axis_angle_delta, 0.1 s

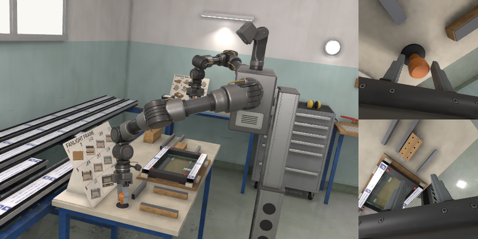R 398 -440 1128, 0 1 -100, -64 -77 0, 51. L 530 397 851, -16 24 -96, -66 70 28, 54. Base. Camera 64 1695 1593, 19 -95 -25, -97 -22 11

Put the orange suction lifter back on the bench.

right position: 0.0 0.0 0.0; rotation: -0.04 0.01 -1.00 0.2
left position: 0.0 0.0 0.1; gripper: 5.4
base: 0.0 0.0 0.0
